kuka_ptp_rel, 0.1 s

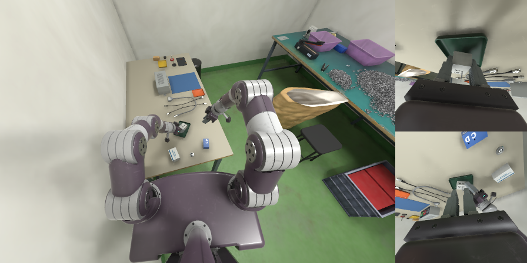R joints 1 22 50 74 50 34 -111, 505 -98 214, 17 42 -89, -93 38 0, 16. L joints -4 50 65 38 -83 -22 49, 560 77 46, 43 -39 -81, 67 74 0, 39. Torso joints 831. Camera 12 -6 892, 52 -5 -85, -9 -100 0

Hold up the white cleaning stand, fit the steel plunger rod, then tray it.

L: PTP_REL {A1 0.03, A2 0.10, A3 -0.11, A4 0.00, A5 -0.05, A6 -0.02, A7 0.02}
L: GRIP(29.4)
